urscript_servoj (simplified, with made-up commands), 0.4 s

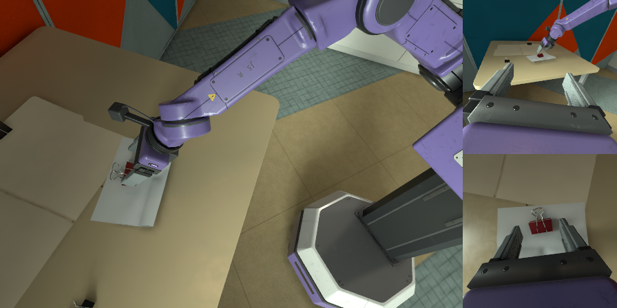R joints 123 17 5 69 125 29 42, 717 -397 58, 52 -25 -82, -43 -90 -1, 70. L joints 133 62 30 120 65 -33 39, 512 109 188, 42 -90 -7, -90 -42 -9, 94. Torso joints 588. Camera 699 -75 581, -31 -42 -85, -89 45 10
right: servoj([2.1553, 0.2895, 0.0816, 1.2030, 2.1761, 0.5137, 0.7257])
right: rq_move(64)
left: servoj([2.3236, 1.0825, 0.5178, 2.1031, 1.1307, -0.5821, 0.6741])
left: rq_move(0)
set_torso([0.588])

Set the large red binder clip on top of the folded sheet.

right: servoj([2.4067, 0.2818, 0.0599, 1.3702, 2.1897, 0.6218, 0.6603])
left: servoj([2.3210, 1.0813, 0.5192, 2.1018, 1.1321, -0.5820, 0.6726])
